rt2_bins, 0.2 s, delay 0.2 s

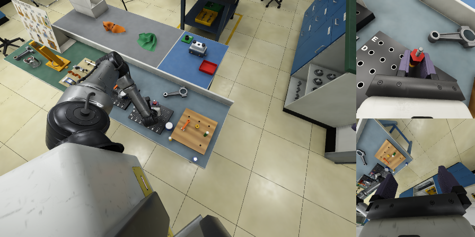R 555 -146 565, 0 0 -100, 0 -100 0, 94. L 268 470 40, 49 72 -50, 83 -56 0, 26. Base. Head 57 69. Camera 190 47 794, 19 30 -93, 84 -54 0

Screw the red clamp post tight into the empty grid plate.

0 128 128 128 128 128 128 0 126 127 126 128 128 128 255 128 128 128 128 128
